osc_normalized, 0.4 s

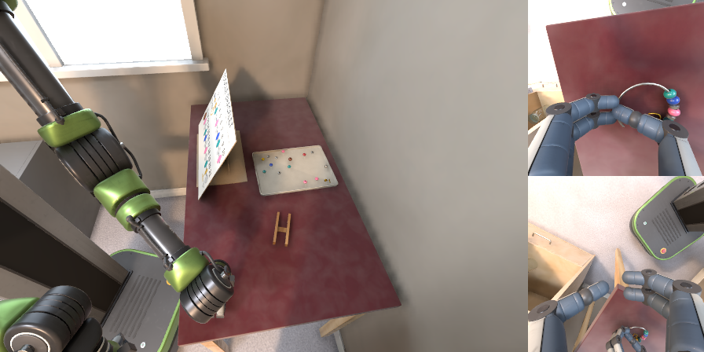R 393 -181 90, 0 0 -100, -82 57 0, 16, tips 0 -17 130, 12 16 130, -12 16 130. L 507 -4 12, -2 -14 -99, -20 97 -13, 0, tips 0 4 129, 12 -5 131, -12 -5 131. Base. Camera 642 -141 732, -12 63 -77, 98 21 2

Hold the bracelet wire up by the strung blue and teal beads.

[0.000, -0.001, 0.000, 0.000, 0.000, 0.000, 0.75, 0.000, 0.000, 0.000, 0.000, 0.000, 0.000, 0.000, 0.000, 0.000, 0.001, -0.001, -0.037, 0.102, -0.020, -0.006, 1.00, 0.000, 0.000, 0.000, 0.000, 0.000, 0.000, 0.000, 0.000, 0.000, 0.000, 0.000, 0.000]
